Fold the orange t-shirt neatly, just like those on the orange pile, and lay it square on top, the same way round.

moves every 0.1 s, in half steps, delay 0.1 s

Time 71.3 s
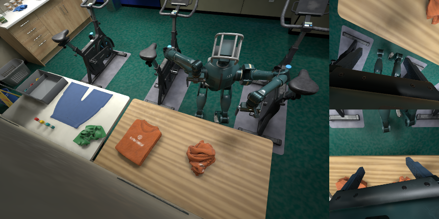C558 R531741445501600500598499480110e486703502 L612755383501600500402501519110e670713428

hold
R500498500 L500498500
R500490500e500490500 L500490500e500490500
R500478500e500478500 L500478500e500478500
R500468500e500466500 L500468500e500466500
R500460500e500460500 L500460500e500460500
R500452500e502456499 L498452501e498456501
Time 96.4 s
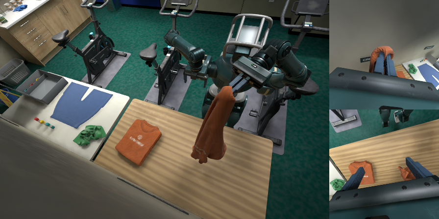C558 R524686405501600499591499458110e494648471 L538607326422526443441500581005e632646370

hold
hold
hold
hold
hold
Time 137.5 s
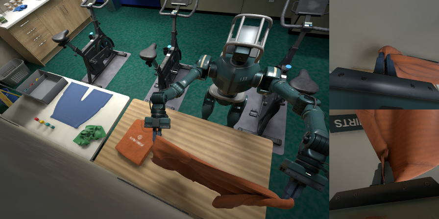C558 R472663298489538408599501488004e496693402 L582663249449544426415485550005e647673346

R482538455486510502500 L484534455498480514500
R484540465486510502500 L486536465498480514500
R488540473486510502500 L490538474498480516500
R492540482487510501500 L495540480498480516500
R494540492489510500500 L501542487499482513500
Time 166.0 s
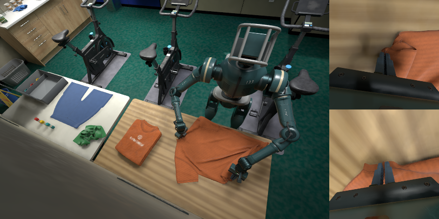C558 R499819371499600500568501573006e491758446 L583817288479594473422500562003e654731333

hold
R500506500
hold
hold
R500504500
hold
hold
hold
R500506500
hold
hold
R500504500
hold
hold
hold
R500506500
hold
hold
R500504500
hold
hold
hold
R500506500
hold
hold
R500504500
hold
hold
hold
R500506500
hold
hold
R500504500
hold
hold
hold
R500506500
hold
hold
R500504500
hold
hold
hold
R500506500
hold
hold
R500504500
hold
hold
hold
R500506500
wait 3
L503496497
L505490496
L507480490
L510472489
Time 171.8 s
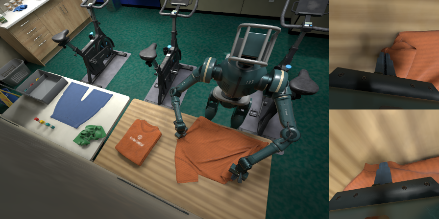C558 R499819371499600500568500573000e491758446 L584816287479594473421500562002e655731333

L514472483500498500500
L519476478499496503500
L522484475499494503500
R500504500 L522488470496494502500
L524492465495492502500
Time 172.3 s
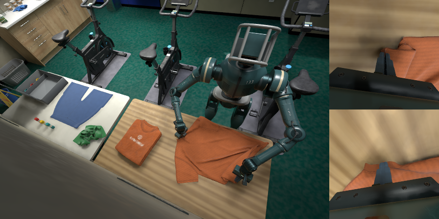C558 R499819371499600500568500573000e491758446 L588809283479594472420500560002e659727332

L527494462495490502500
L528496461495490502500
L528496461495492504500
L528498461495492504500
L527500463495492502500
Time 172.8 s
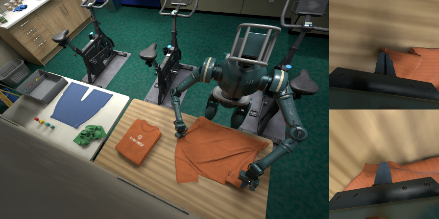C558 R499819371499600500568500573000e491758446 L595808273479592466415500553002e662727333

L526502464495492502500
L526502464495492502500
L525508467495492502500
L524512465495492502500
L524514465495494502500
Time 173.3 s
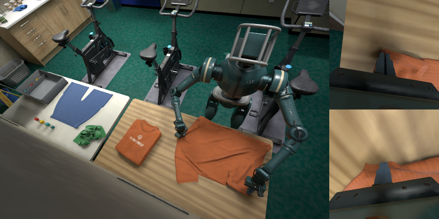C558 R499819371499600500568500573000e491758446 L602808263479589460412500547002e662728333

L523516468495494502500
L522518470496494502500
L519516474496494502500
L513514481496496502500
L509510485
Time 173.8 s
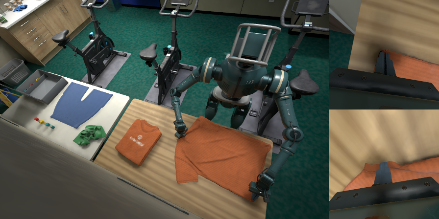C558 R499819371499600500568500573000e491758446 L608812255479587456409500542002e659733334

L505506491498498501500
hold
hold
hold
hold
R500500500 L499508498
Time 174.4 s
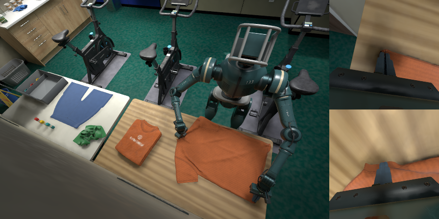C558 R499819371499600500568500573000e491758446 L609814253479587454409500541002e658734335

R500494500500500500528 L501516497500500500526
L500514500
L502504499
hold
hold
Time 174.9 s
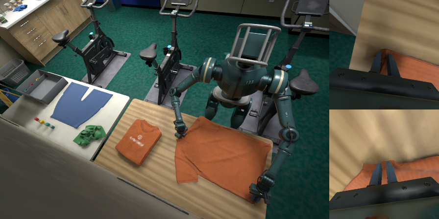C558 R499818371499600500568500573018e490757446 L610816252479586454409500541021e656736335

hold
R500498500500498500500
R500494500499494498500 L501492502502498499500
R499490498499490498507 L503480503504496498504
R501482497500484500500 L507466506504494500500
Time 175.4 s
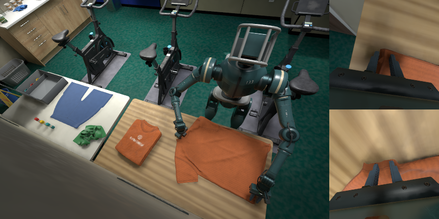C558 R499818371500600500567500574028e490757446 L610815253480587455408500540028e657735335

R501478497500478500509 L509458511505494502506
R501478497500472500500 L512454517508492503500
R502482499500468500500 L516454521510488502500
R501486497499468498500 L521456528512480503500
R499492498499468498504 L525458535513474505504
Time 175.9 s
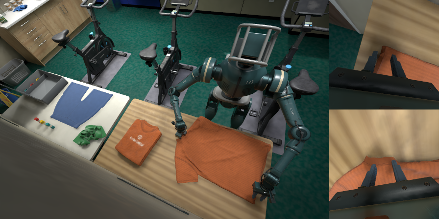C558 R499813370500600500549500587040e488754446 L613805256482589458406496533036e666727333

R500494500500468500500 L531462545513470505500
R502494499500468500500 L536462552515470504500
R501494497500470500500 L540462559515470504500
R501496497500470500503 L540464563516470506505
R502498499500468500500 L542468569516470506500
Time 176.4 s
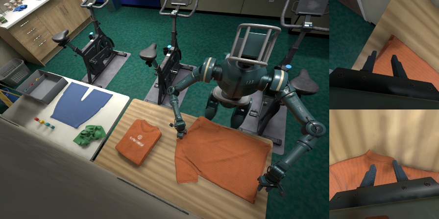C558 R499811370501600500522500598044e487752445 L621794269488593466401490506040e681719335

R502498499500468500500 L543470571515470504500
R500498500500470500500 L543474575515470504500
R500496500500470500504 L543478575515470504504e556480532
R500498500500468500500 L540482574515470504500e549482531
R499500498500468500500 L537486571516470506500
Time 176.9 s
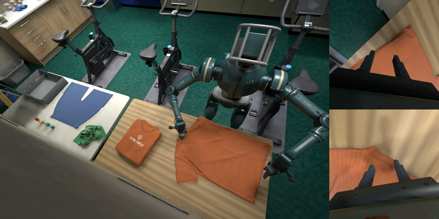C558 R499810370501600500496500600051e486751444 L632787286492596475403487480048e697713343

R499500498500472500500 L532492567515470504500
R502498499500474500500 L531498565512468503500
R502500499500476500500 L528502562512468501500
R500502500500478500500 L527502560509468500503
R500502500500478500500 L527502560509468500500
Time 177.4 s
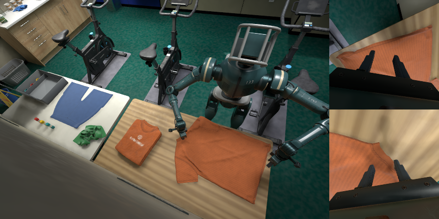C558 R499810369500600500467500594051e485749444 L642784306495599485415488449049e708712351

R500502500500478500500 L527502560509468500504
R500502500500478500500 L526502558508468499500
R499504498500478500500 L526504558506468499500
R501504497500478500500 L526506558506468499500
R502504499500478500500 L526508558508468499500
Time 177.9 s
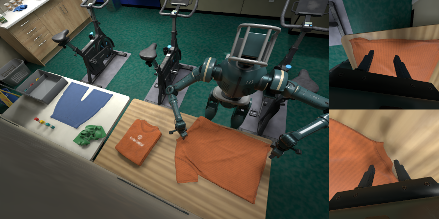C558 R499811369500600500448500585051e484748444 L649785322498600491434492425053e715711360

R500504500498478501500 L526510557509468500500
R500504500498478501500 L525512555507468501500
R500504500500480500500 L522512549506470499500
R500504500500484500500 L520512544506474499500
R500506500500488500500 L514510531504482500500
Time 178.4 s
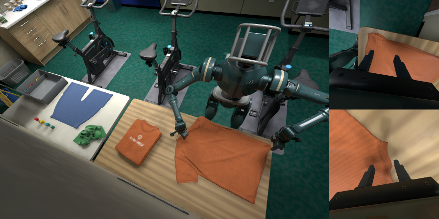C558 R499812369500600500432500573051e484748443 L656787337500600497459498409053e721711368

R500504500500492500500 L510508522504488500500
L505504511502494499500
hold
L498500501500500500500
hold
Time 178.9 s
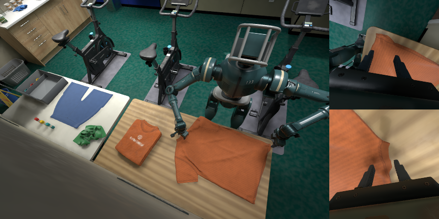C558 R499812369500600500427500569051e484748443 L658789342501600500469500405053e723710371

R500502500 L500500500
R500512500500498500500
R500522500
R500526500502500499500
R500526500
R500516500
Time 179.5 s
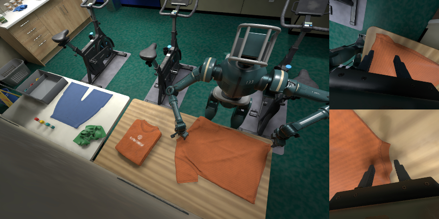C558 R499816369500600500427500568051e485749443 L658789342500600500469500405053e723710371

hold
hold
R500500500
R500504500
R500506500
R500506500
